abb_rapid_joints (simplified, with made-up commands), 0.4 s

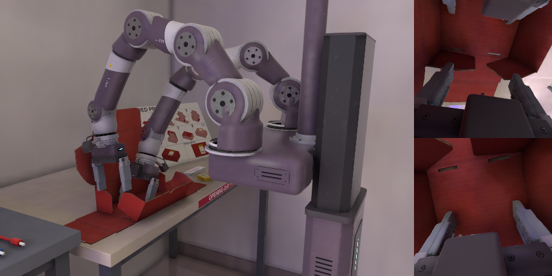R joints -25 45 45 62 53 28 -112, 447 81 19, 0 41 -91, 100 0 0, 93. L joints -2 39 24 86 0 41 -89, 444 175 97, -17 0 -99, -99 1 17, 92. Torso joints 723. Base. Camera -293 926 435, 49 -85 -18, -87 -50 2
T_ROB_R: MoveAbsJ [-24.8,44.7,45.1,62.2,52.7,27.6,-112.2], v10, fine, tool0;
T_ROB_R: g_MoveTo 93.1;
T_ROB_L: MoveAbsJ [-1.9,38.9,24.1,86.2,0.4,40.7,-89.1], v10, fine, tool0;
T_ROB_L: g_MoveTo 92.1;
Set_torso [723.0];
Set_base [0.0,0.0,0.0];

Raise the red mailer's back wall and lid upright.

T_ROB_R: MoveAbsJ [-24.7,45.6,44.4,62.2,51.3,27.3,-111.1], v10, fine, tool0;
T_ROB_R: g_MoveTo 93.5;
T_ROB_L: MoveAbsJ [-2.1,38.2,25.6,88.3,0.3,39.3,-88.6], v50, fine, tool0;
T_ROB_L: g_MoveTo 81.8;
Set_torso [721.7];
Set_base [0.1,-0.1,0.0];
